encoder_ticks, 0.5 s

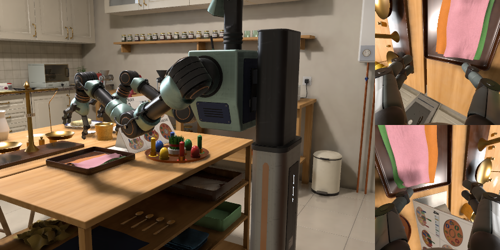R joints 52 -14 68 -6 -92 5, 735 -101 942, 48 11 -87, 88 0 48, 98, tips 0 -58 146, 12 57 147, -12 57 147. L joints 53 -14 68 -6 -92 5, 736 99 942, 47 -11 -87, -88 0 -48, 98, tips 0 58 146, 12 -57 147, -12 -57 147. Torso joints 627. Base. Camera -471 1122 1226, 52 -83 -18, -85 -53 0
2645,1891,2826,1978,1003,2108,98,0,-58,146,12,57,147,-12,57,147,2651,1890,2817,1975,1003,2107,98,0,58,146,12,-57,147,-12,-57,147,627,0,0,2048

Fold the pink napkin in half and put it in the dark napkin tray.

2642,1891,2834,1977,999,2107,98,0,-58,145,12,57,147,-12,57,147,2648,1888,2824,1973,1000,2107,99,0,59,146,12,-57,147,-12,-57,147,627,-86,13,2047
